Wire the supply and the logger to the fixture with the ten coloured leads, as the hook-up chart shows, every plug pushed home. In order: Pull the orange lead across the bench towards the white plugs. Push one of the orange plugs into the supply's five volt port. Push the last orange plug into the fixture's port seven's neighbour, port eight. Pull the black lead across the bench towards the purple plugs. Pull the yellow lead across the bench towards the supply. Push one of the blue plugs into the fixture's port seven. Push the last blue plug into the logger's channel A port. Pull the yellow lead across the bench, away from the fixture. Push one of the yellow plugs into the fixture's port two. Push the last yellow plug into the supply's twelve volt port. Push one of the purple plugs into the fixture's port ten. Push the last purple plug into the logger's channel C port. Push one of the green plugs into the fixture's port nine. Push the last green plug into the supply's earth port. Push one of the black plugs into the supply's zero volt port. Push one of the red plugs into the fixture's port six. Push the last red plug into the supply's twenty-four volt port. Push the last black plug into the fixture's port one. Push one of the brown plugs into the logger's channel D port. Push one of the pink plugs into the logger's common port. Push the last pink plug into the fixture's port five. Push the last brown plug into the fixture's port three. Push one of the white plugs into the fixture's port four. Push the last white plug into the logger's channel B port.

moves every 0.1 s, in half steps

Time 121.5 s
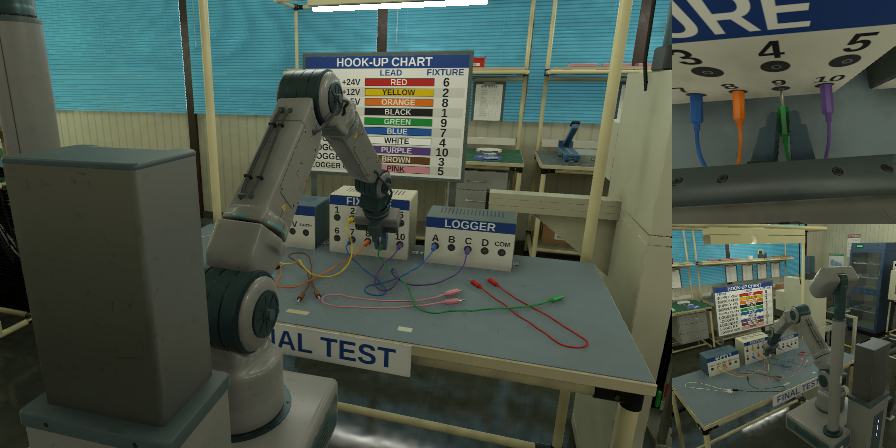C516 R532604560516587548595500469010e488505466

R509500523
R508500525
R510500529
R510500529
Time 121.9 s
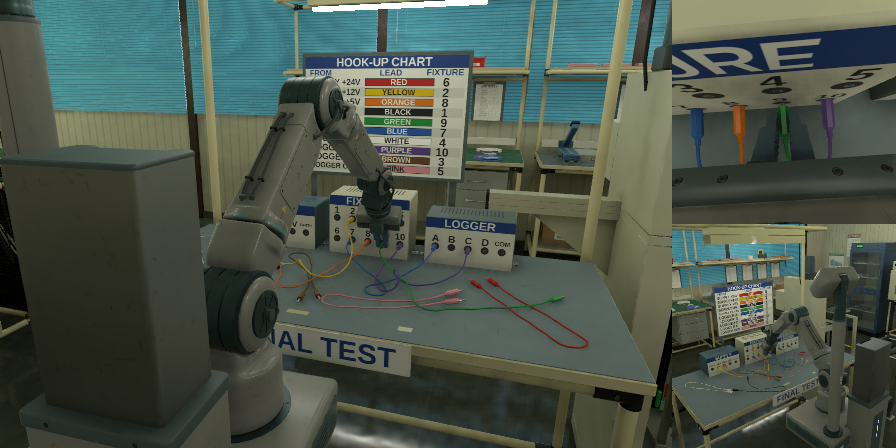C516 R533604563515587546595500469010e489508469

R509500527
R506500518
R502500508506500499500
R500500500
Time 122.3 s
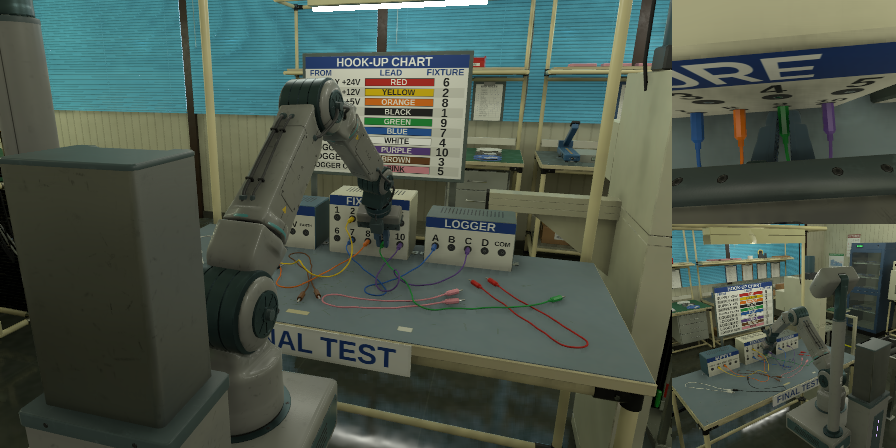C516 R533604564515587547595500469010e489508470

R499500498
R499500498
hold
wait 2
R499500498500500500518
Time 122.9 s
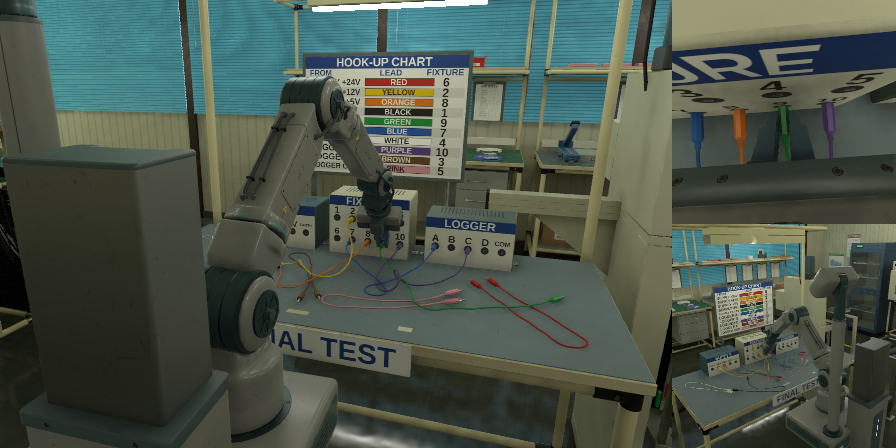C516 R533604564516586548595500469010e489508469

hold
hold
hold
R501496497
